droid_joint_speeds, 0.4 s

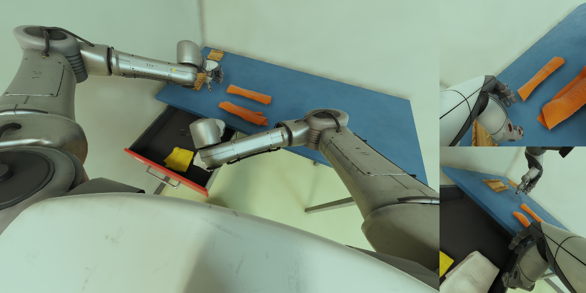R joints 67 11 -90 117 29 -107 119, 455 130 183, 0 1 -100, 100 -5 0, 50, tips 13 18 133, 25 84 135, 6 84 135, -11 84 132. L joints 71 61 -88 105 41 -41 65, 723 195 249, 9 -3 -100, -93 35 -10, 49, tips 13 -18 134, 25 -83 135, 6 -84 135, -12 -84 131. Torso joints 795. Base. Head 14 60. Camera 121 19 729, 48 12 -87, 24 -97 0

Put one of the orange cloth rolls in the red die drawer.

[0.15, 0.32, 0.08, 0.18, 0.17, 0.09, -0.02, 0.46, 0.000, -0.009, 0.000, 0.000, 0.007, 0.000, 0.000, 0.008, 0.000, 0.000, 0.006, 0.000, 0.02, -0.11, -0.01, 0.03, 0.01, -0.14, 0.07, 0.46, -0.001, 0.007, 0.000, 0.000, -0.005, 0.000, 0.000, -0.008, 0.000, 0.000, -0.007, 0.000, 0.000, 0.000, 0.000, 0.000, 0.00, 0.00]
